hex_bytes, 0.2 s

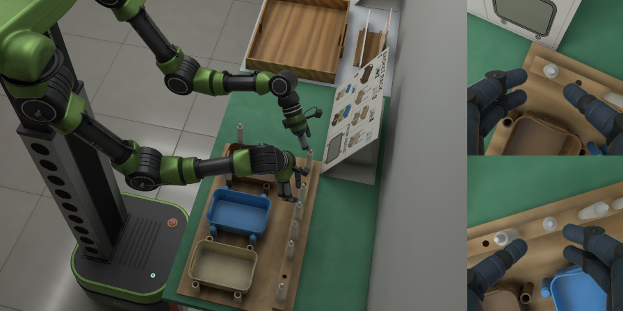R 172 1444 892, 33 93 -17, -44 0 -90, 34, tips 0 -26 145, 12 25 146, -12 25 146. L 221 1443 1086, 35 94 3, 7 0 -100, 34, tips 0 26 145, 12 -25 147, -12 -25 147. Base. Camera 2483, -1 81 58, 100 1 0

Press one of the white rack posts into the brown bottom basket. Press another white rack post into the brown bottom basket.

871814853800800800BC080080080080080080080080080085A84C84F800800800BA3800800800800800800800800800800800800
